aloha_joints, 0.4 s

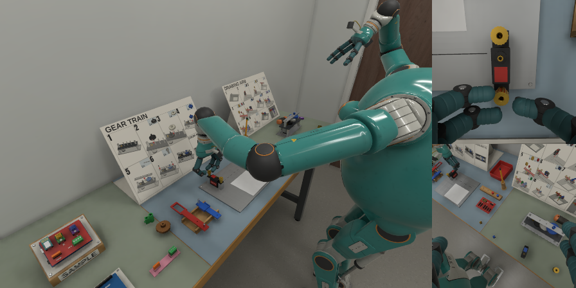R joints 66 91 13 136 -56 90 -48, 286 -199 406, 45 44 -78, 61 -79 -9, 126, tips 0 -75 146, 12 74 147, -12 74 147. L joints 58 67 -39 82 -103 94 109, 512 405 52, -1 0 -100, 7 100 0, 13, tips 0 17 129, 12 -17 131, -12 -9 129. Torso joints 466. Base. Camera 31 897 589, 57 -64 -51, -76 -65 -2
[1.012, 1.169, -0.680, 1.429, -1.793, 1.633, 1.898, 0.10, 0.000, 0.017, 0.129, 0.012, -0.017, 0.131, -0.012, -0.009, 0.129, 1.144, 1.593, 0.224, 2.380, -0.983, 1.570, -0.836, 1.00, 0.000, -0.075, 0.146, 0.012, 0.074, 0.147, -0.012, 0.074, 0.147, 0.466, 0.000, 0.000, 0.000]

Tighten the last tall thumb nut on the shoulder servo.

[0.983, 1.153, -0.625, 1.423, -1.822, 1.662, 2.752, 0.15, 0.000, 0.018, 0.129, 0.012, -0.017, 0.131, -0.012, -0.016, 0.130, 1.142, 1.592, 0.226, 2.380, -0.984, 1.571, -0.837, 1.00, 0.000, -0.075, 0.146, 0.012, 0.074, 0.147, -0.012, 0.074, 0.147, 0.466, 0.000, 0.000, 0.000]
